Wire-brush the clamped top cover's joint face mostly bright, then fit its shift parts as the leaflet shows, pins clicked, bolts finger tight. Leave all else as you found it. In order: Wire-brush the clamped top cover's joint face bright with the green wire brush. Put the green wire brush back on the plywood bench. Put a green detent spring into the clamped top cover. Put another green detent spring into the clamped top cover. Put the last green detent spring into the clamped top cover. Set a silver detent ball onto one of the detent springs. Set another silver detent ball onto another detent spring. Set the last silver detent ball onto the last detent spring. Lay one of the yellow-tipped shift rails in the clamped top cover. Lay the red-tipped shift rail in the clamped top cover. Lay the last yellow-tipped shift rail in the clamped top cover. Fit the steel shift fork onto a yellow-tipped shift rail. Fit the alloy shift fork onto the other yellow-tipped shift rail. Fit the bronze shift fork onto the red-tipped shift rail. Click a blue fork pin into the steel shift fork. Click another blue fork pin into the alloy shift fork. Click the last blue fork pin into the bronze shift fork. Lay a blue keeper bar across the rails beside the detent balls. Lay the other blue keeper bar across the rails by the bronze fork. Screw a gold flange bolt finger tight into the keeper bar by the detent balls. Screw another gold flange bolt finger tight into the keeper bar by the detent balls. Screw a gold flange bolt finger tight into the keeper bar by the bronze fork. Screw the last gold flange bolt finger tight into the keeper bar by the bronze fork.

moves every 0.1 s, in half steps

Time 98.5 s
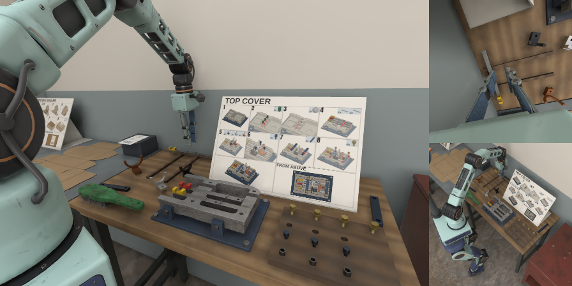C520 R474569458503600503455504411027e451466378

R482534569504500500500
R489542546
R495540524
R499530507
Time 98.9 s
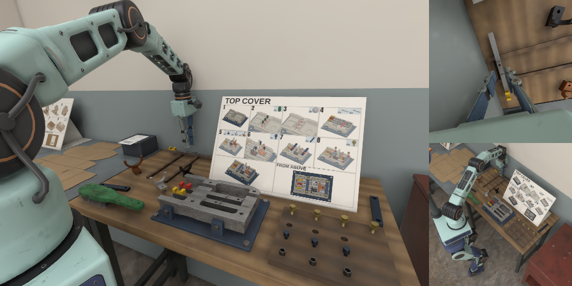C520 R471577469503600504455505411027e451480384

R500516500
R500506500
R501500502502500499500
hold
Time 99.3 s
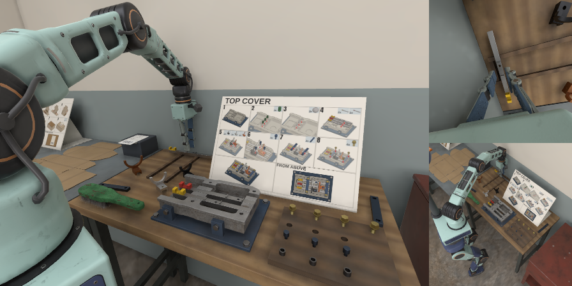C520 R470579469503600505455506411027e451481385

hold
R501510497
R501518497
R501522497
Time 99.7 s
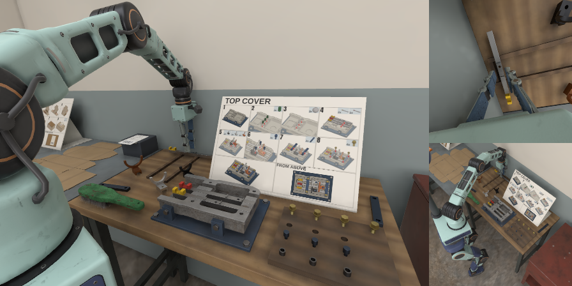C520 R471581469503600506455506411027e451481385

R500522500
R500518500
R500514500
R500508500
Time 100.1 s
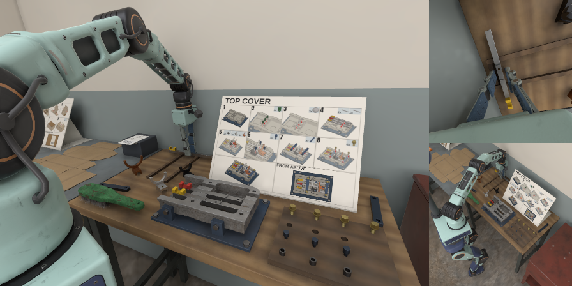C520 R471585469503600506455506411027e451483385

R500504500
hold
R500500500500500500473
hold
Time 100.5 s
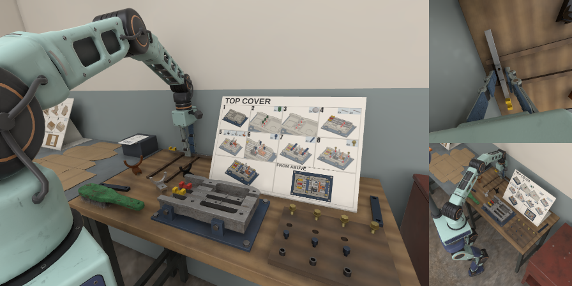C520 R471585469503600506455506411024e451483385

hold
hold
hold
hold
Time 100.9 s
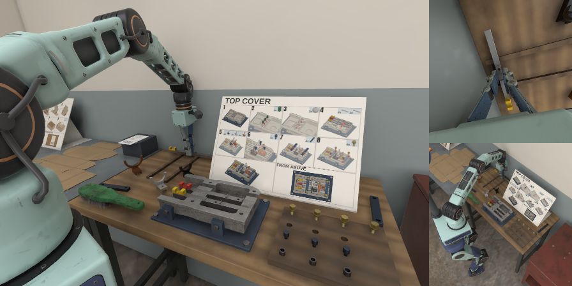C520 R471585469503600506455506411014e451483385

hold
hold
R499484498
R500466496
R497444488
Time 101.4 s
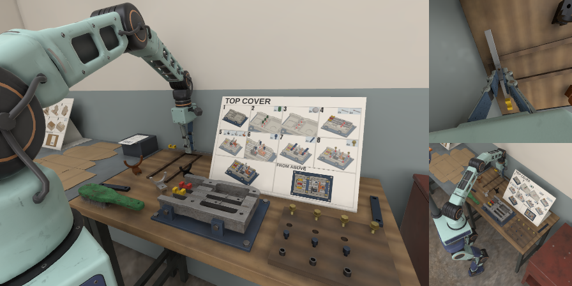C520 R471581468503600506455506411014e451481385

R495432474e486438478
R490432446
R487440414
R490456391498500501500
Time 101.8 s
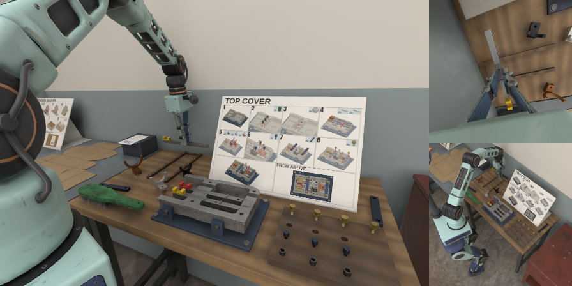C520 R468568454503600507455507411014e447462376

R496472380
R505488376
R515494374
R527498375496500502500
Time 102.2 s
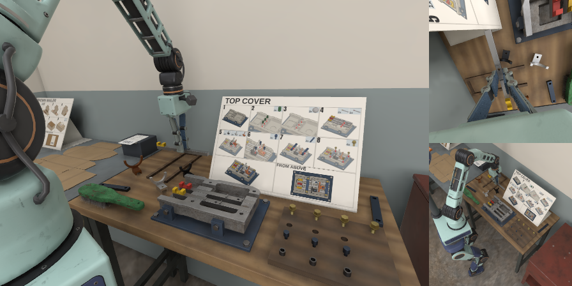C520 R470566427503600506455507411014e447443359

R535498380
R547498382e516460441
R556496387e516466447
R563498394496500502500e525474452
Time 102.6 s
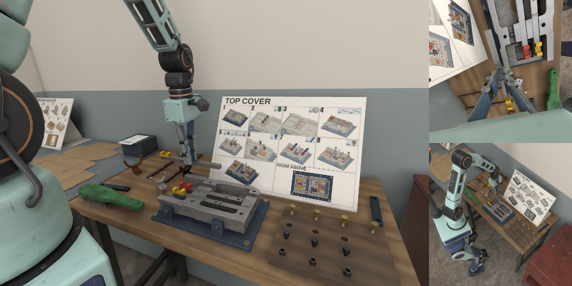C520 R481566402502600505455506411014e451433346

R573498401
R574500414
R570502426
R561508443
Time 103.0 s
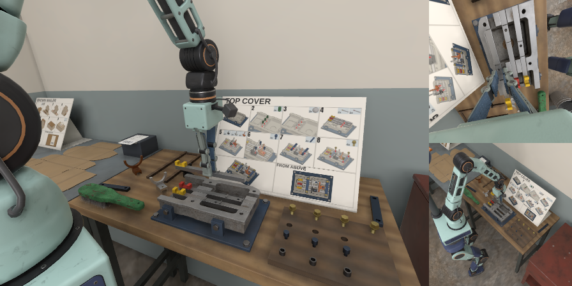C520 R494566386501600505455505411014e458430337

R549514457
R526520476
R511524491
R502516499
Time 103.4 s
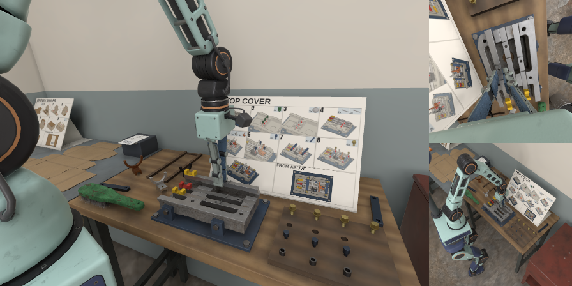C520 R501571379502600504455504411014e463432337

hold
hold
hold
hold
R500502500
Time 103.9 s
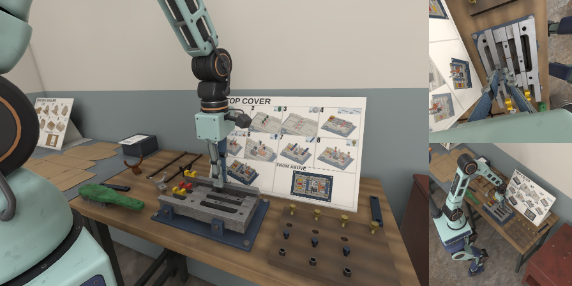C520 R501571379502600504455504411014e463432338

R500506500
R500510500
R500510500
R500508500
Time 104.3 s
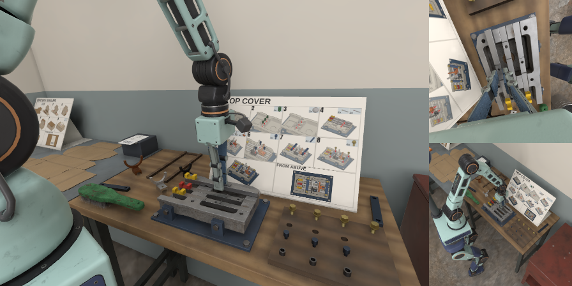C520 R501574379502600504455504411014e464433339

R500508500
R500510500
R500510500
R500508500
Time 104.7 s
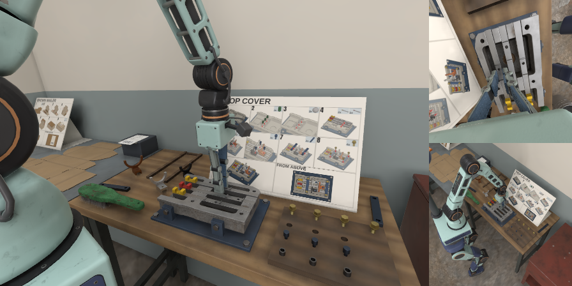C520 R501576380502600504455504411014e466434341

R500508500
hold
hold
R500502500500500500510
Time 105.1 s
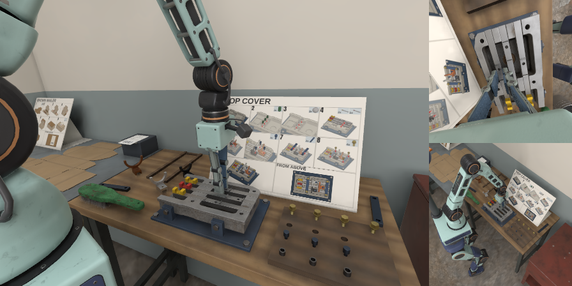C520 R501577380502600504455504411014e466434341

R500500500500500500504
hold
hold
hold
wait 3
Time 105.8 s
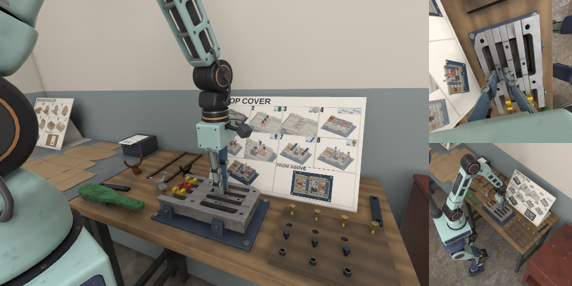C520 R501577380502600504455504411018e466434341

R500484500
R499466503500502500520
R488456518500504500500
R475456537498510501500
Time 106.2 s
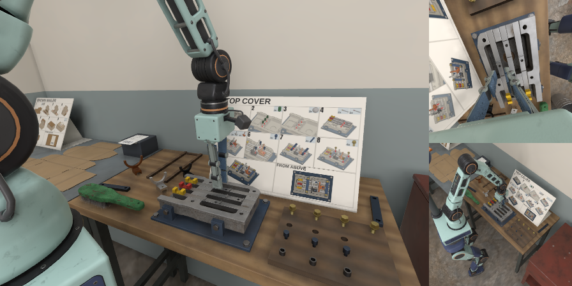C520 R501572380502600504454505411023e463432338

R457468567498518501500
R443484590496526502500e458514544
R433496603496534502500
R430502604496536502500
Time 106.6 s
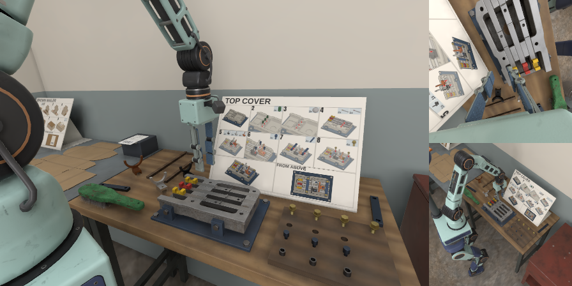C520 R489566399501600502438502422038e454434346

R435504598498532501500
R442508588499528503500
R456520569501520502500
R469530548501512502500
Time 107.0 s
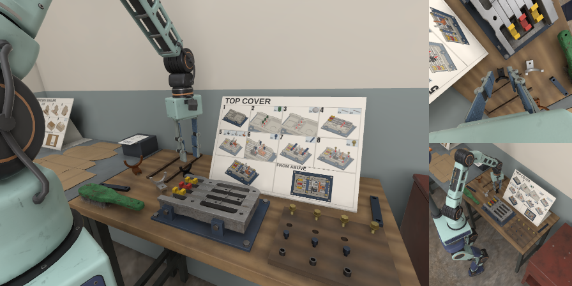C520 R476568418501600499423500436038e448441358

R483534527503506501500
R493528509
R500516500
hold
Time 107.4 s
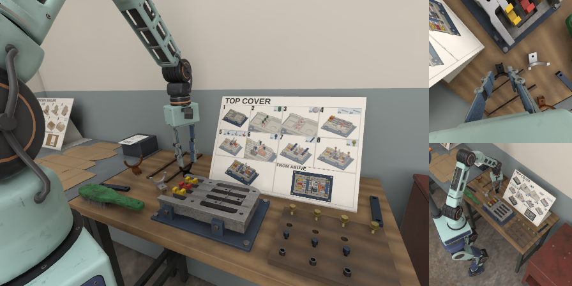C520 R474574421500600500421500438038e448445362

R502500499500500500500
R500500500
R500502500
R501514502
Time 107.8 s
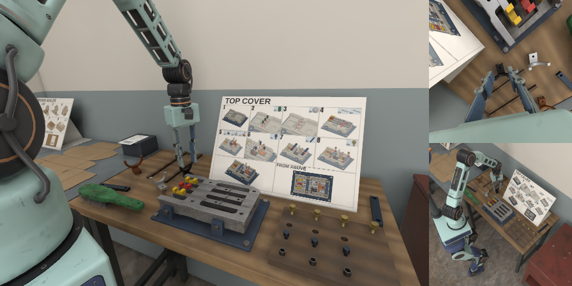C520 R474574421500600500421500439038e448445362

R503526501
R503532501
R500530500
R500530500e498516516
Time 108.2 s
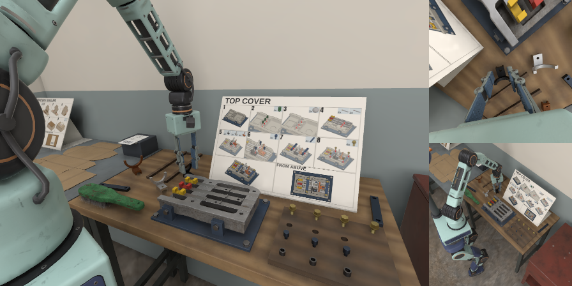C520 R474581422500600500421500438038e449449365

R500526500
R500522500
R500520500
R500512500
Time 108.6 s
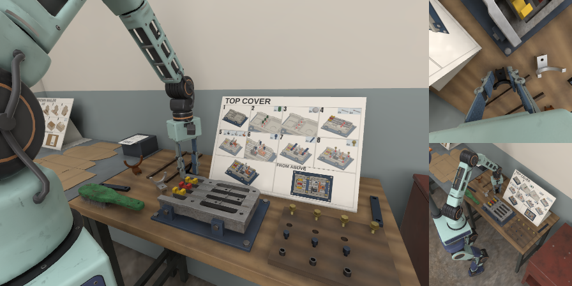C520 R474586422500600500421500438038e449451368

hold
hold
R500500500500500500474
hold
hold
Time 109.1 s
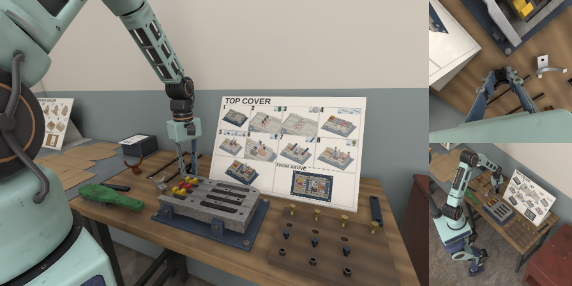C520 R474586422500600500421500438032e449452368

hold
hold
hold
hold
hold
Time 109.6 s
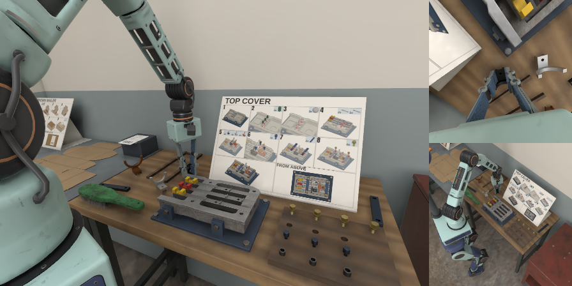C520 R474586422500600500421500438024e449452368

R500486500
R499470498
R502452495
R507440486500498500500
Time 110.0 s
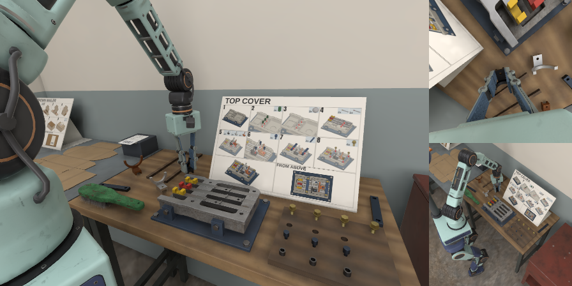C520 R475579421500600500421500438024e448448365

R514432468500492500500
R524430444500486500500
R533444420498480501500
R539460405498476501500
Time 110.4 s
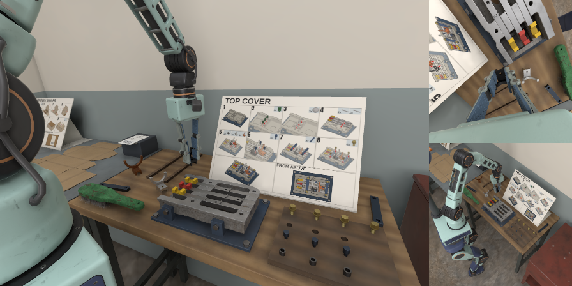C520 R481565407500600501430501429024e450437352

R543478397498474501500
R544490394498474501500e514470442
R544496394498474501500
R541498397498476501500
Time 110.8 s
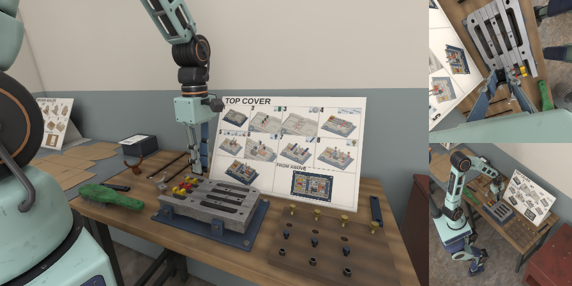C520 R490563384500600501445501417024e454430337

R539500405498480501500
R534502418500484500500
R526510434499488498500
R519518453497492499500
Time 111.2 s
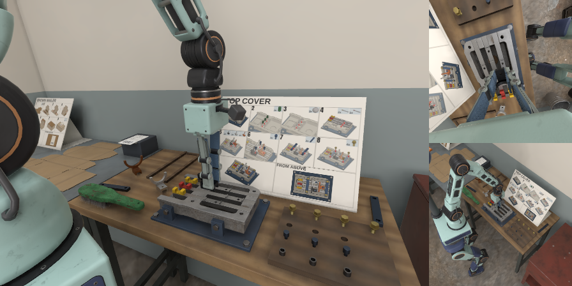C520 R497565367500600501455501411024e457427329

R510524474
R505524491
R499514498
R500504500
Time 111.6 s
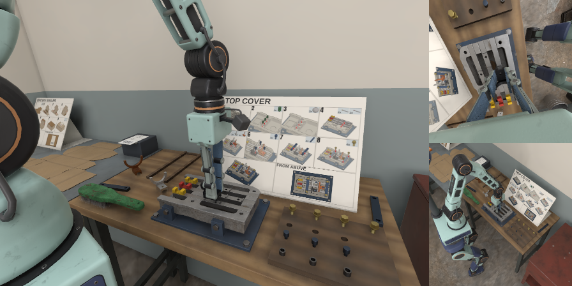C520 R498569365500600500455500411024e460428331

hold
hold
hold
R500502500
R500508500
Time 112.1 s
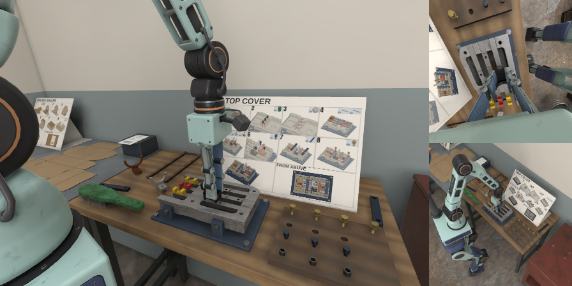C520 R498569365500600500455500411024e460428331

R500510500
R500510500
R500508500
R500508500
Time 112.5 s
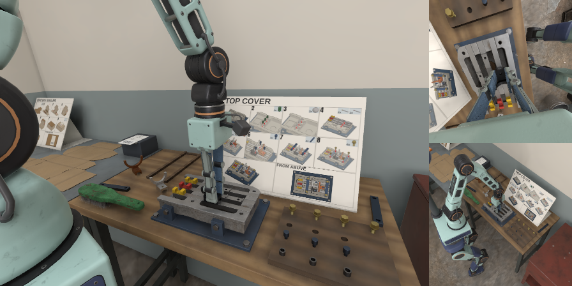C520 R498572365500600500455500411024e461429332

R500508500
R500510500
R500510500
R500508500
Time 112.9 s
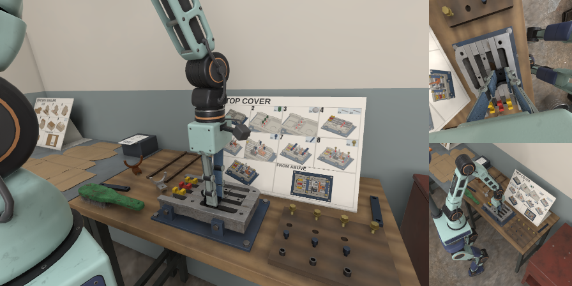C520 R498574365500600500455500411024e462430334

hold
hold
R500502500500500500510
R500502500500500500506
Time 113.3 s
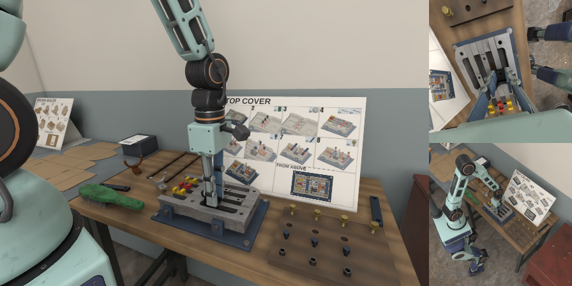C520 R498574365500600500455500411027e463430334

R500500500
hold
hold
hold
R500486500
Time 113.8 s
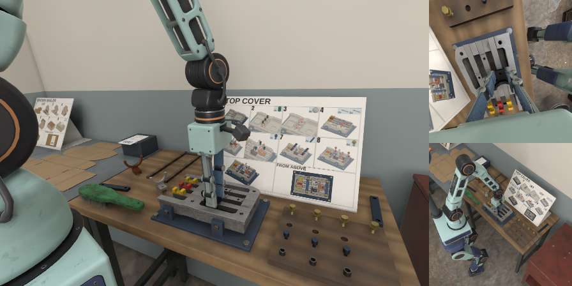C520 R498574365500600500455500411030e463430334

R498468501500500500508
R493452505
R486442513501504502500
R467440529501510502500
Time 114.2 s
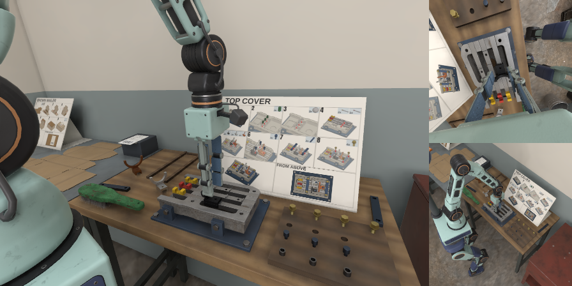C520 R496564366500600500454500411038e457426327

R445448550502516504500
R425464567502522504500
R417484575502526504500
R410496580502528506500
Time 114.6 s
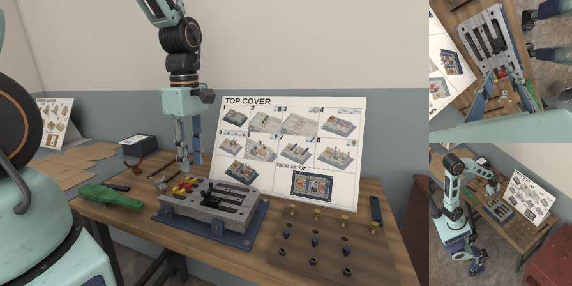C520 R481556379498600502441500419038e450424325

R412502579504528505500e476508534
R413512577504528505500
R416524573504526505500
R434538559504520505500
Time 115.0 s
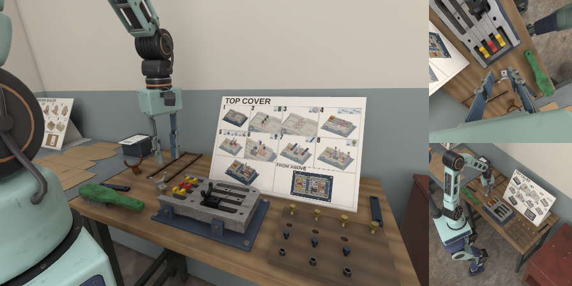C520 R462559396496600505426500433038e445427334

R450550546503516503500
R471554528503510501500
R484552513503504501500
R495542504
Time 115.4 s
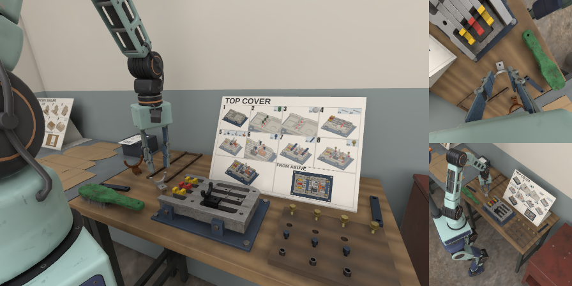C520 R455568403495600506421500439038e444432345

R500530500
hold
R502504499
R502500499
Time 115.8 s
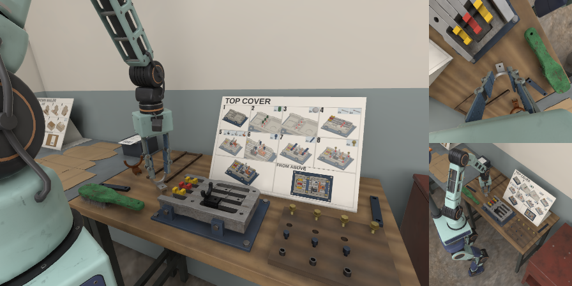C520 R454574404495600507421500439038e445434348

hold
R500502500
R500512500
R500524500
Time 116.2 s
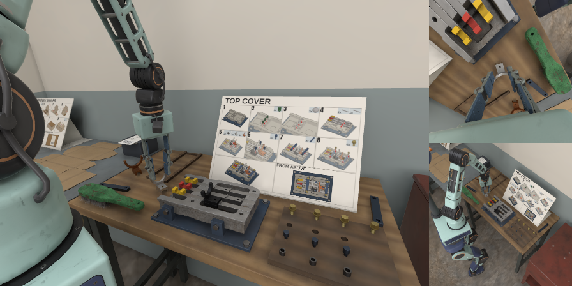C520 R454576403495600507421500439038e445434349

R503532501
R502532499500498500500
R500528500
R498526501
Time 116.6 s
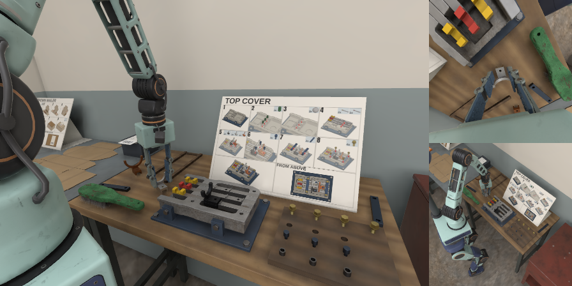C520 R455582404495600507421500438038e447438354

R500524500
R502520499
R500510500
R500504500
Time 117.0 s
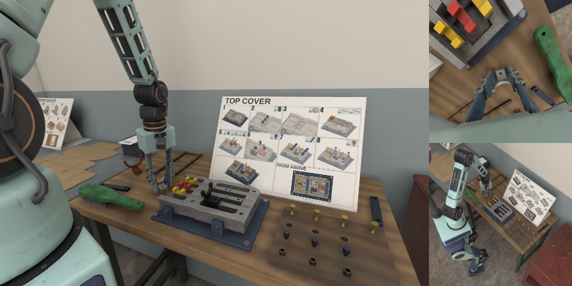C520 R455586404495600507421500439038e448440356

hold
R500500500500500500474
hold
hold
hold
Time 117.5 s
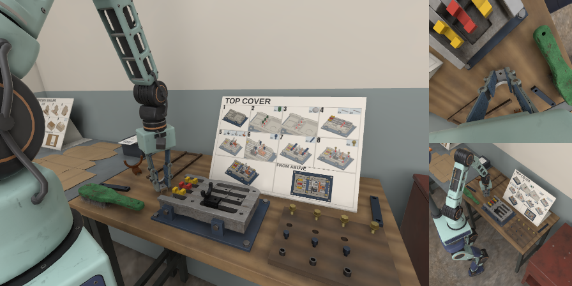C520 R455586404495600507421500439024e448440356

hold
hold
hold
hold
R500484500
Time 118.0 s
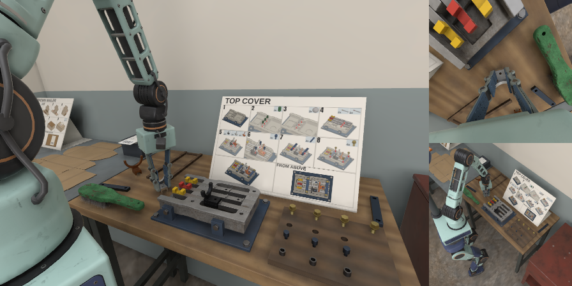C520 R455586404495600507421500439024e448440356

R502464499
R507444495500498500500e487470460
R518432490500496500500e491466449
R540424481500488500500e506462439
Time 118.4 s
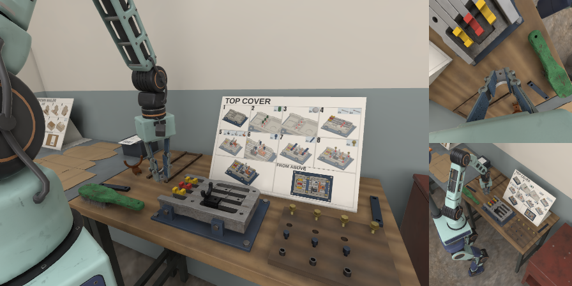C520 R456575403495600507422501437024e446434348

R565424468498480501500e520466435
R589440455499474503500e532474443
R604460449500472500500
R611480445500470500500
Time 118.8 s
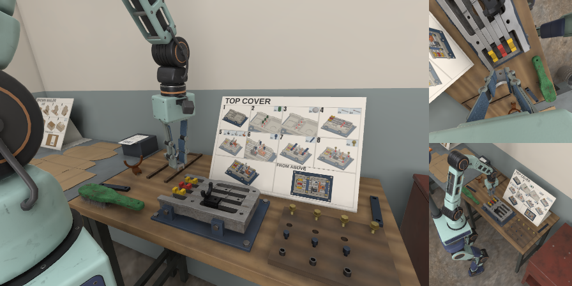C520 R475561393493600507435501424024e452428335

R611492444498470501500
R607500445498472501500
R595506453499478498500
R574520464501484497500
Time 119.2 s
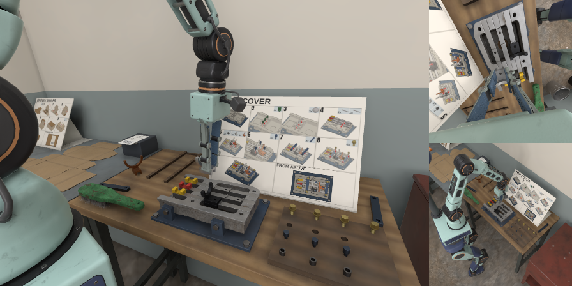C520 R498561382491600505451500413024e462429333

R550532474499490498500
R528534488499494498500
R509530496
R499516498
